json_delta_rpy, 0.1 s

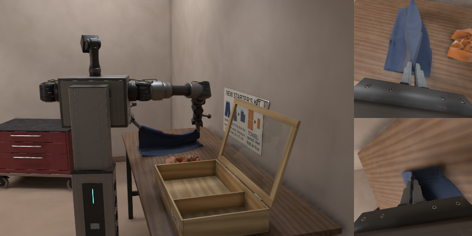R 570 -621 115, 48 -8 -88, -87 -17 -46, 5. L 405 -199 192, 22 -63 -75, -97 -20 -12, 9. Base. Camera -1724 -380 717, 98 -4 -22, -4 -100 -1

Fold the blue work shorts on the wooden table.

{"right": {"position": {"x": -6.1, "y": -1.2, "z": -7.5}, "rotation": {"roll": 0.1, "pitch": -0.6, "yaw": 0.2}, "grip": 0.00}, "left": {"position": {"x": -10.8, "y": -2.2, "z": -12.6}, "rotation": {"roll": 0.4, "pitch": -0.6, "yaw": 0.0}, "grip": 0.00}}
